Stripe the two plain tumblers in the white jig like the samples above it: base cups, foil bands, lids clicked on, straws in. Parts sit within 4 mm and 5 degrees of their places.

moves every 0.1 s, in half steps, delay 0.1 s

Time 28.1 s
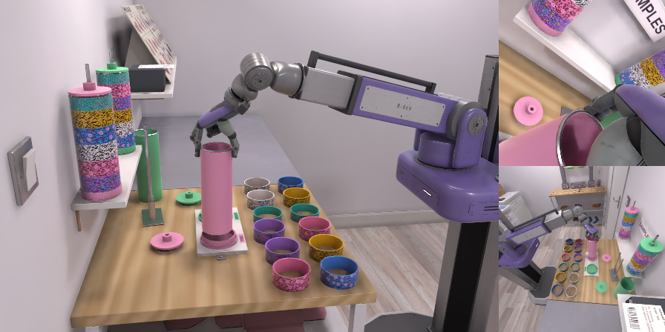C520 R480588517506598516402502520075t515501622i524591622m506590623r492528564l483531556e528544516

hold
R502508501503502499500
R502520501505502498500
R500524500
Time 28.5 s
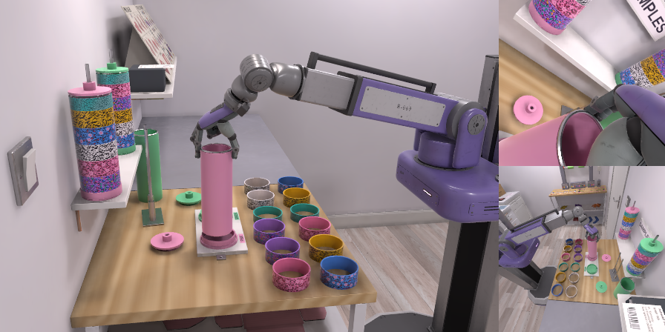C520 R480590517506598518402503520075t515501622i524591622m506590623r492528564l483531556e528544516

R500520500
R502518501
R504516501
R502510501
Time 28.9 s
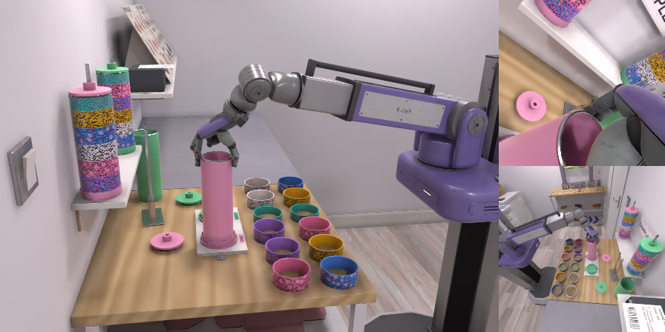C520 R480595517507598519402503521075t515501622i524591622m506590623r492528564l483531556e528549514

hold
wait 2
R503498503t500510500i500496501m500496500
Rt501500500i500499500m500499500r500499500
R501498503t500499500i499500500m500501500r499500500
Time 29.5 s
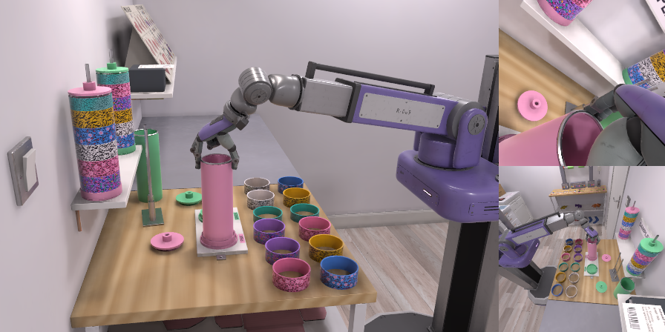C520 R480596517507598519402503521075t515501622i524592622m506590623r492528564l483531556e528550514

Ri500499500r500501500
Rt499500500i500499500m500501500r500501500
Rt500499500i500501500m500502500
Rt500496500i500504499m500505500
Rt500492499i500509497m500509500r500501506l499501504
Ri500510497m500509500r499501507l500500506
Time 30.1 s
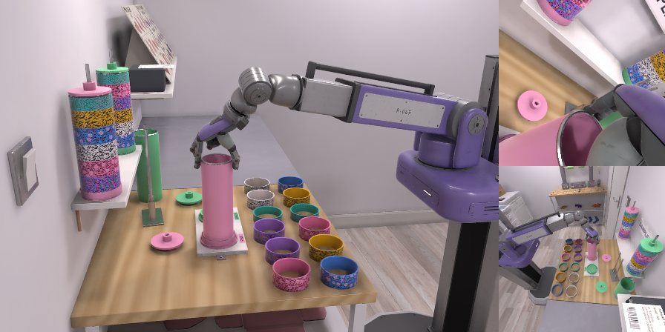C520 R480596517507598519402503521081t515498622i524595622m506592623r492529565l483531557e528550514

Rt500497500i500505499r499501505l500500510
Rt500501500i500499500r499502508l500501507
Rm501501500
Rr500501503l500501502
